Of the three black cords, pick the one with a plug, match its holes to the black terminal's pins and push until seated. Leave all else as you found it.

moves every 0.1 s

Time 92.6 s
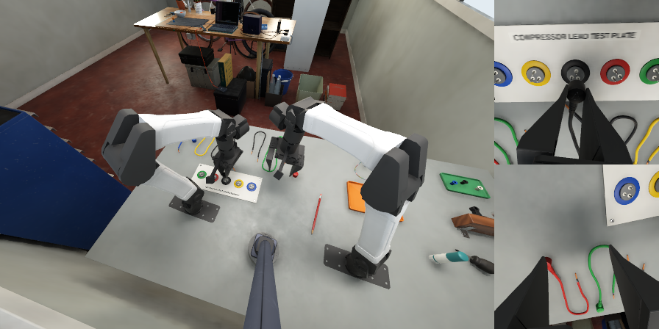C555 R537631331499600497405500532075 L480644336505600503413502549021

hold
L503502496
L502504496
L500509497498501498500
L499513498
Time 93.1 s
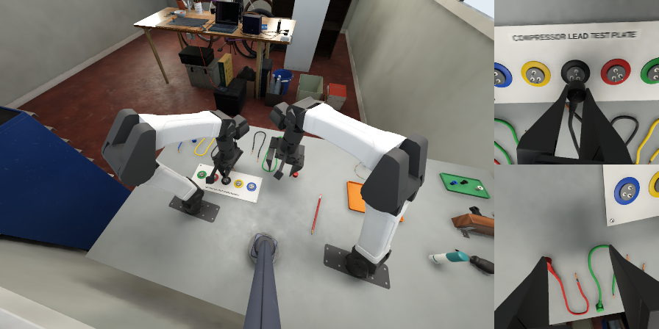C555 R537631331499600497405500532075 L480644336505600503413502550021

L498514498
L499513498497501498500
L499511498
L500509497
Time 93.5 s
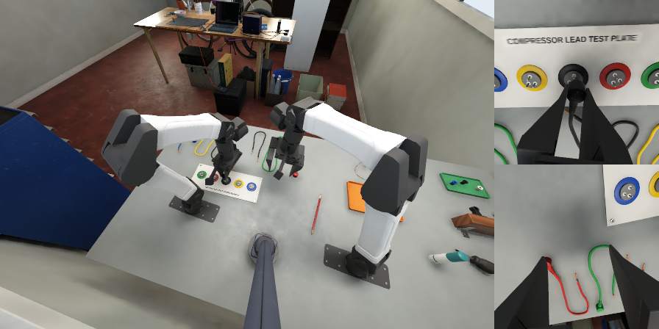C555 R537631331499600497405500532075 L479647336505600503413503549021

L500508496497501499500
hold
hold
L501505497
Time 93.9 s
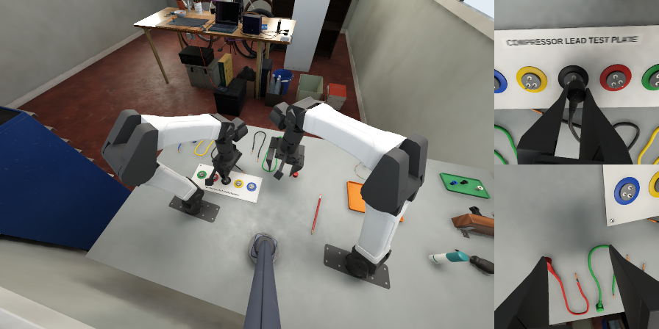C555 R537631331499600497405500532075 L479647336505600502413503549021

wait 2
L504505498498501498500
L508504499498501496500
L510504499498501495500
L508505500498501496500
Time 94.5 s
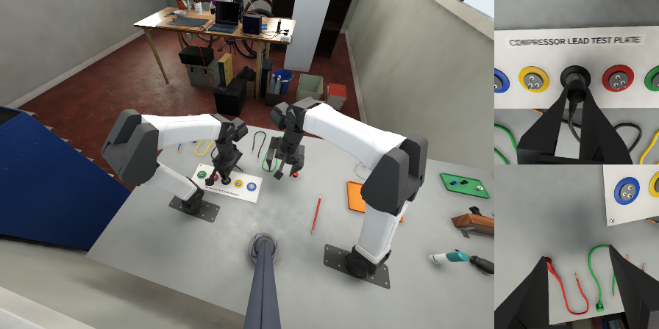C555 R537631331499600497405500532075 L480647336507600502413505549021

L506506500498501498500
L503508500497501500500
L502509499496501501500
L501509498496501501500
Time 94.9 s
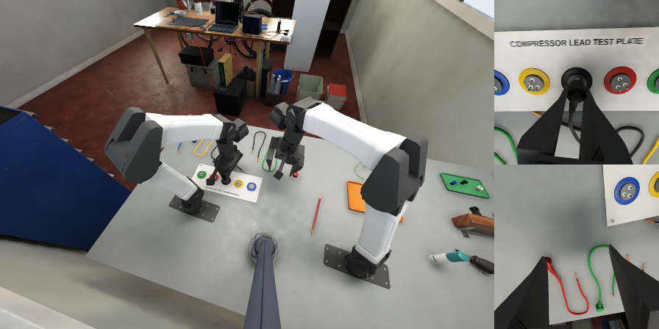C555 R537631331499600497405500532075 L480648336506600500413505549021

L502508498
L501507497497501500500
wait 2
L500513499500500502500
L499519500502500503500
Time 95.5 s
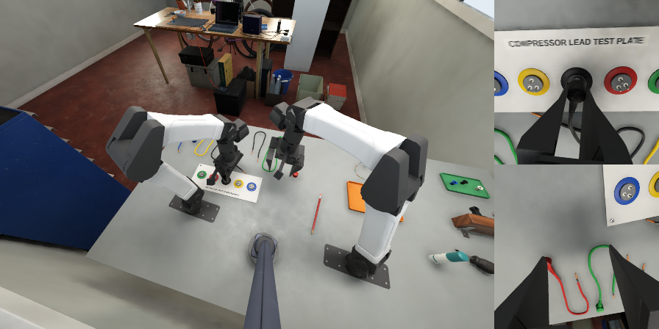C555 R537631331499600497405500532075 L480649335505600500413505550021

L499523500503500504500
L498525500
L497526500502500504500
L496527500
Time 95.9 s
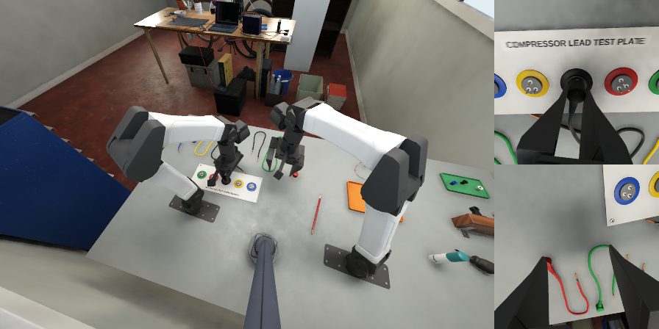C555 R537631331499600497405500532075 L480650335504600501413502549021

L496528500
L496529500
hold
L497525501
L499515500501500502500
